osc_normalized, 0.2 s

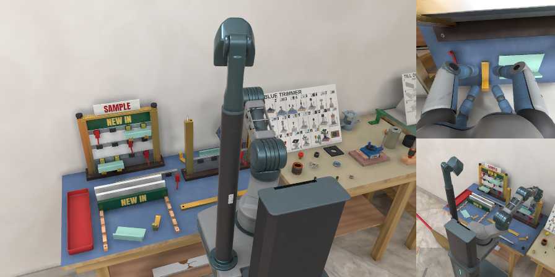R 723 -132 68, 10 0 -100, 71 70 7, 47, tips 0 -33 157, 32 0 157, 0 33 157, -33 0 158. Base. Camera -700 415 1096, 80 -24 -55, -28 -96 2

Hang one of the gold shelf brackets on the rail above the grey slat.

[0.001, -0.001, -0.070, 0.000, 0.000, 0.000, 0.41, 0.000, 0.000, 0.000, 0.000, 0.000, 0.000, 0.000, 0.000, 0.000, 0.000, 0.000, 0.000, 0.000, 0.000, 0.000]
